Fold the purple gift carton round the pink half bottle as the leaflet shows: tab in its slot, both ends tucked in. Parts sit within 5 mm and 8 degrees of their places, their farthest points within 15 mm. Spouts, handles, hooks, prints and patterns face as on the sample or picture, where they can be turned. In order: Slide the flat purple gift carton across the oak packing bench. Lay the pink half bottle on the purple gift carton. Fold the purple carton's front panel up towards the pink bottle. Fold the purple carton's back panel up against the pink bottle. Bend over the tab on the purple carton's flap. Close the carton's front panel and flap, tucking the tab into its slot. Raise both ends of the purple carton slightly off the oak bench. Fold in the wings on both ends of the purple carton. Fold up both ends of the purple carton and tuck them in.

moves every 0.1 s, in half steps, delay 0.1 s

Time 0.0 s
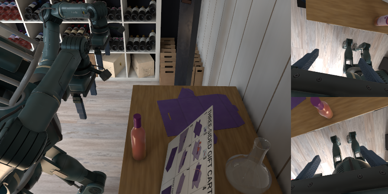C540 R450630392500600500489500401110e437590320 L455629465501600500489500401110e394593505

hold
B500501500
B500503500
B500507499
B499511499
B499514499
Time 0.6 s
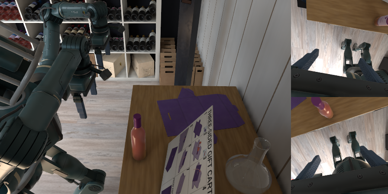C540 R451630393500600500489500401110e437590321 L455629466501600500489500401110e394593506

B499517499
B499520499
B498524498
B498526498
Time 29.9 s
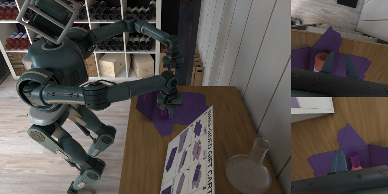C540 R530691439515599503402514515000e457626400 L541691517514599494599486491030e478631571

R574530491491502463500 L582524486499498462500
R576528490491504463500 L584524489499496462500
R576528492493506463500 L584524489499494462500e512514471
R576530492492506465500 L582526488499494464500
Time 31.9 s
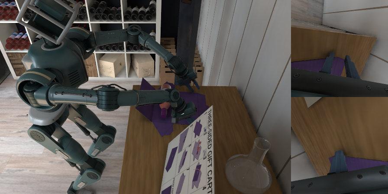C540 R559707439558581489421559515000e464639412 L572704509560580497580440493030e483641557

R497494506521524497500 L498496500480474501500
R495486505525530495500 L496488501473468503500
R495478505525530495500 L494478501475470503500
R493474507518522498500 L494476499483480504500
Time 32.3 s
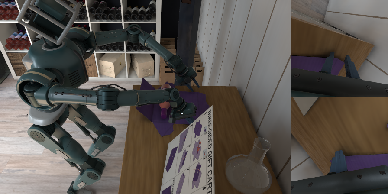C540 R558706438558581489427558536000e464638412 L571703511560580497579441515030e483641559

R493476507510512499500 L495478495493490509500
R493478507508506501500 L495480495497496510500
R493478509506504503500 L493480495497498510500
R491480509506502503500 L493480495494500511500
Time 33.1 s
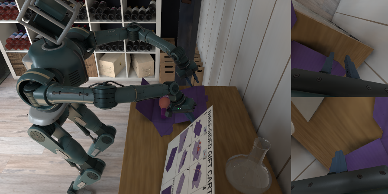C540 R555697439554583491430551549000e462632409 L569695511548587493586455523030e482638560

R485480508514498504500e491488479 L487480494488512513500
R479476509520498505500 L479474493484518516500
R470470510523498507500 L473470492482526518500
R466470512523498509500 L469470490480532516500
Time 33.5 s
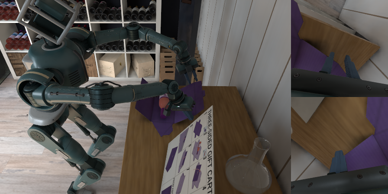C540 R552693439552585499428544554000e460630405 L566692511538590482592464517030e482638562

R464474512519498509500 L467472490482536514500
R464480512513498510500 L467478490487538510500
R466484512507498509500 L467482490489538505500
R468488512503498508500 L469486490494538499500
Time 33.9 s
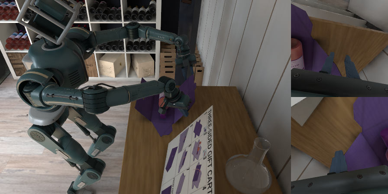C540 R545688440547588509426534557000e457628397 L560687511524590465596473496030e481639566

R470492510503498508500 L471488488496540498500
R472496511503496508500 L471490488499540494500
R475498509503496506500 L473492488500538488500
R479498509503498506500 L475494489500538486500
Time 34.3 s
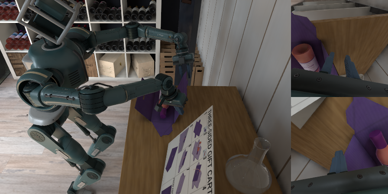C540 R539686441542590510423530557000e454626394 L554685510517589458589467467030e480640570

R483500506 L479496491502536486500
R483500494501498504500 L482498502502534486500
R482498484499496506513 L482498514502530486500e488494527
R488484484495488505500 L478494515499510496500e486490530
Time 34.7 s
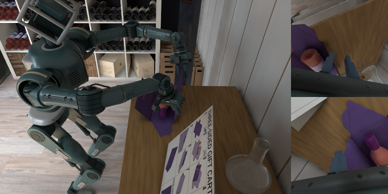C540 R536686440540591511422527556000e453625393 L551684510517588456576460449030e479641573

R493466491489478507500 L471488508497488508500e486492528
R497458496485472506500 L465488504494476513500
R498456500485470508500 L462490501492472515500
R498458500485472508500 L462490501490472515500
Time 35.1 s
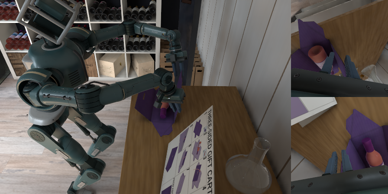C540 R535680438534594509413528541013e453623393 L545682511517588455582462456030e475639579

R496456499483472508500 L460492499488472517500
R496458498483470506500 L459496493486474516500
R498458504485472506500 L458498482484476516500
R500470528491482505500 L465500475486480514500
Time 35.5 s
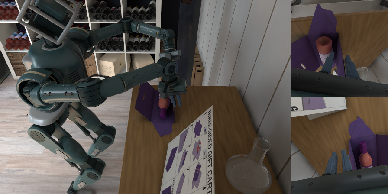C540 R534670438528596505405526518013e454620398 L536681510517585450592469477030e471639586

R502482561498494502500 L475500475491486511493
R504488579 L492500483
R505488587502500498500 L507498491498500502493
R504486591 L516496498500500500493
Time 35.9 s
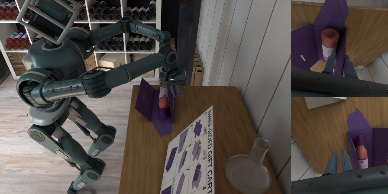C540 R535666451526596504404525512013e457618407 L533681506516583446595473487020e470640588

R503488589 L516496498500500500493
R498492578 L510498499500500500494
R492496565e504492547 L502500500500500500496
R487500551e498490530 L500500500500500498497
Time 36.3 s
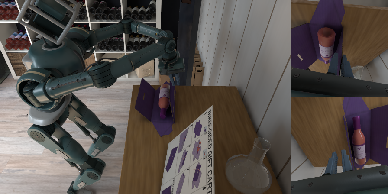C540 R535664469526596505404525512013e460617420 L535680506516583446596474487007e472640586

R485502536 L500500500500500498497
R492504517 L500500500500500500500
R497502506502500500500 L500500500500500500497
hold
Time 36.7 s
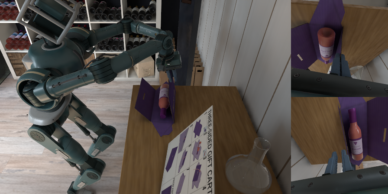C540 R533664475526596505404526512013e460616425 L535680506516583446595473487002e471640586

hold
R492502499 L500500500500500500504
R484504498
R482504500
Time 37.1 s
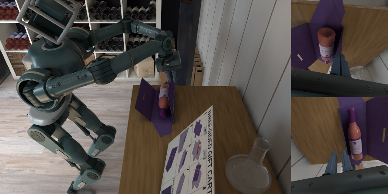C540 R531665475526596506404525512013e460616424 L535680506516583446596473487001e471640586

R484506500
R484506502
R484506502
R486508502
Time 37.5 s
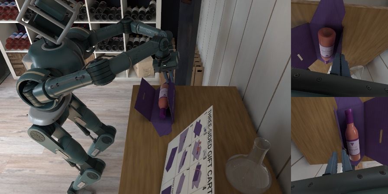C540 R528666475527596506404526513013e459615421 L535680505516583446595473487001e471640586

R490512501
R498516502
R502516500
R506516501
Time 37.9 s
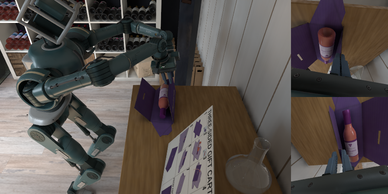C540 R527668475526596506404526513013e459615419 L535680505516583446595473487001e471640586

R506514499500500500495
R504512501
R502506500500500500497
hold
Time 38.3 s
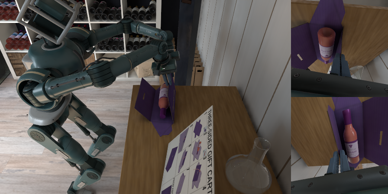C540 R527670475526596506404526513003e460616420 L535680506516583446595473487001e472640586

R500502500500500500497
hold
hold
R502502500500498500504
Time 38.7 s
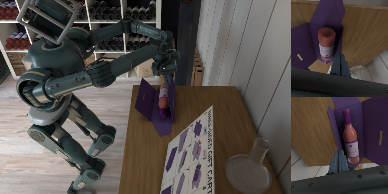C540 R527670475526596506404525513002e460616420 L535680506516583446595473487001e471640586

R502502500500498500522
R500502500
R498498500
R496494499
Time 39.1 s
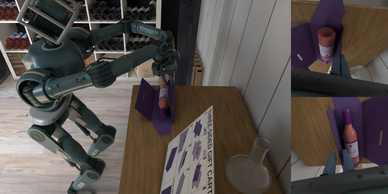C540 R527671475526596506404525512023e460616420 L535680506516583446595473487001e471640586

R496488501
R498478502
R504472501
R518476498
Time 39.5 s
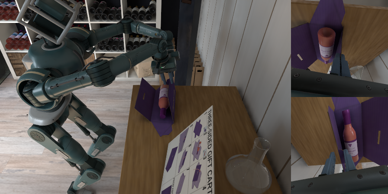C540 R527667475526596506404525512024e459615419 L535680506516583446595473487001e471640586

R533486496500500500522
R541494493
R543502495
R529516496
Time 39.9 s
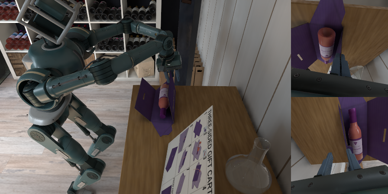C540 R534664474526596506404525512042e460617424 L535680506516583446595473487001e471640586

R512528498
R502522498
R500510500
hold
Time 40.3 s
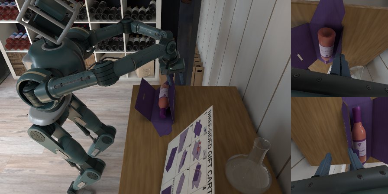C540 R536669474526596506404525512046e462620427 L535680506516583446596473487001e471640586

hold
L500500500500500500519
hold
hold
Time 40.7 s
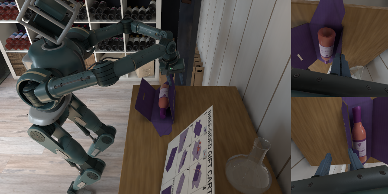C540 R536669474526596506404525512046e462620426 L535680506516583446596473487006e471640586

hold
hold
hold
L501498504
L501494524502500500500
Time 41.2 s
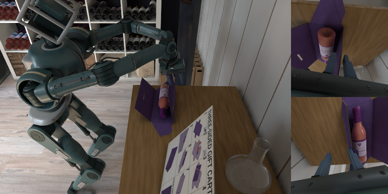C540 R536669474526596506404525512046e462620426 L535680506516583446595473487020e471640586

L496488546504498501500
L475482555508496503500
L449480550513492506493
L425482531519490507500e467470534
